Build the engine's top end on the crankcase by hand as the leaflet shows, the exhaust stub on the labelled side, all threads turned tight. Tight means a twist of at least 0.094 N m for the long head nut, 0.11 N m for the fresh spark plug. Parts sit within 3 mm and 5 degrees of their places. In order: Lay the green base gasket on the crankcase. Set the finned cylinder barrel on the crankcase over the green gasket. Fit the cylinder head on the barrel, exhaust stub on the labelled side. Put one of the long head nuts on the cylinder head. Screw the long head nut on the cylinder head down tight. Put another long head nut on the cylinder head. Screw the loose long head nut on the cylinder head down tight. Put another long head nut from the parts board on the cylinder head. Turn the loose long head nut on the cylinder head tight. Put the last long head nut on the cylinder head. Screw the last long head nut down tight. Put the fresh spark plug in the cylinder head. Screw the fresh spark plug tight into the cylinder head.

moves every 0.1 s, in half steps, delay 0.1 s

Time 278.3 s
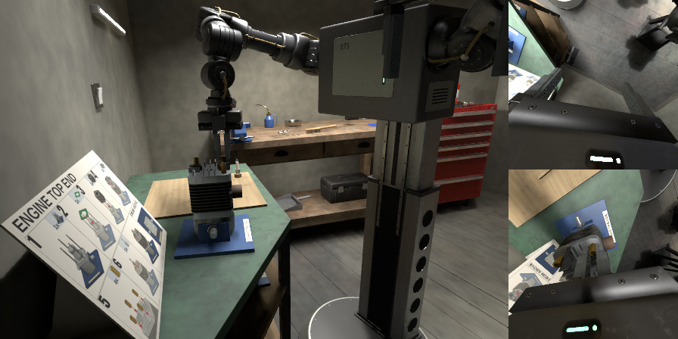C517 R477553448500600500600500494012e470462504 L553502340500600500551500414110e614425353

R502500499500502500510
R502500499500502500509
hold
hold
hold
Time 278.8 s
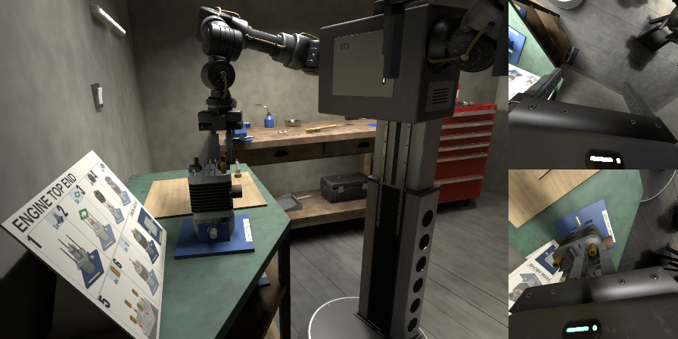C517 R477553448500600500600500494021e470462504 L553502340500600500551500414110e614425353

R499500503
hold
hold
hold
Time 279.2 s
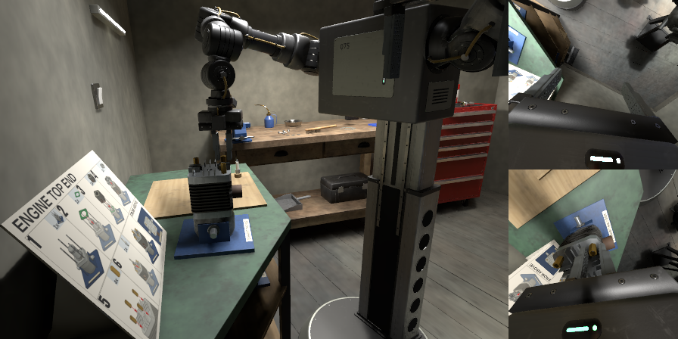C517 R477553448500600500600500493021e470462504 L553502340500600500551500414110e614425353

R500476500e508472503
R500456504500496500514e514448508
R497452531500480500500e507448534
R494466560500462500500e496462560
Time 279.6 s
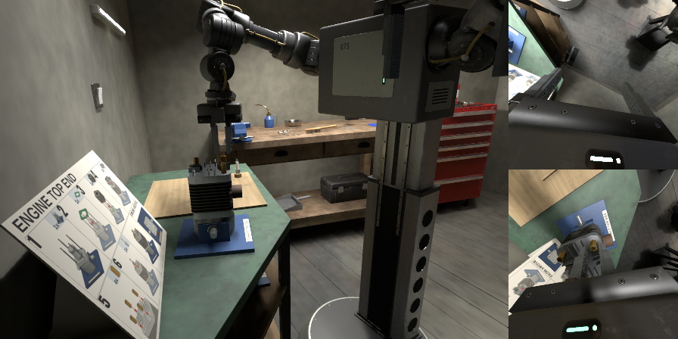C517 R477547449500600500600500497021e472457505 L553502340500600500551500414110e614425353

R489498582499450498500e484486575
R485528592499442498500
R483546595500442500500
R487550593500442500500
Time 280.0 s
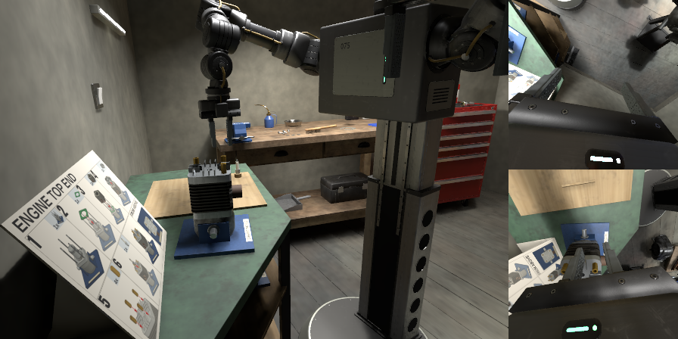C517 R474549467500600499594500535035e469453520 L553502340500600500551500414110e614425353

R490548590502442499500
R488548591502440499500e491524575
R487550593500440500500e495528579
R487550593500440500500e493548593
